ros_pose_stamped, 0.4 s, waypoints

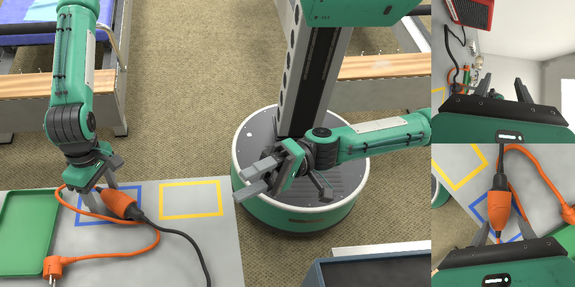R 558 -612 32, 17 12 -98, 92 -36 11, 64. L 625 -313 179, 55 -81 19, -11 16 98, 54. Camera 1024 -370 802, -62 1 -78, 1 100 0
right_pose: {position: {x: 0.5580, y: -0.6118, z: 0.0317}, orientation: {x: -0.819, y: -0.564, z: -0.104, w: 0.002}}
right_gripper: {position: 0.0638}
left_pose: {position: {x: 0.6252, y: -0.3126, z: 0.1789}, orientation: {x: 0.607, y: 0.187, z: 0.226, w: 0.739}}
left_gripper: {position: 0.0536}

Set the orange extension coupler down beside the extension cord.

right_pose: {position: {x: 0.5569, y: -0.6135, z: 0.0987}, orientation: {x: -0.823, y: -0.567, z: -0.047, w: -0.001}}
right_gripper: {position: 0.0639}
left_pose: {position: {x: 0.6248, y: -0.3127, z: 0.1788}, orientation: {x: 0.607, y: 0.187, z: 0.226, w: 0.739}}
